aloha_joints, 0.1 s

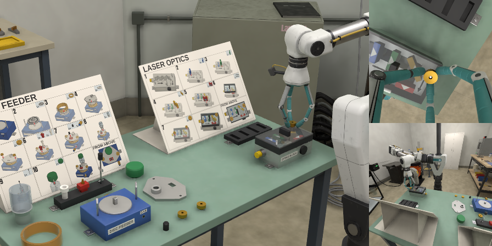R joints 127 53 -116 133 103 -78 164, 466 -190 86, 0 -1 -100, 0 -100 1, 23, tips 0 -18 199, 15 9 200, -16 9 200. Torso joints 288. Base. Camera -775 1225 946, 72 -56 -42, -61 -79 1
[2.215, 0.924, -2.032, 2.314, 1.804, -1.362, 2.861, 0.13, 0.000, -0.018, 0.199, 0.015, 0.009, 0.200, -0.016, 0.009, 0.200, 0.288, 0.000, 0.000, 0.000]

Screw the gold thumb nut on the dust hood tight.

[2.187, 0.937, -1.998, 2.317, 1.795, -1.381, 2.332, 0.15, 0.000, -0.019, 0.199, 0.017, 0.009, 0.199, -0.017, 0.010, 0.200, 0.288, 0.000, 0.000, 0.000]
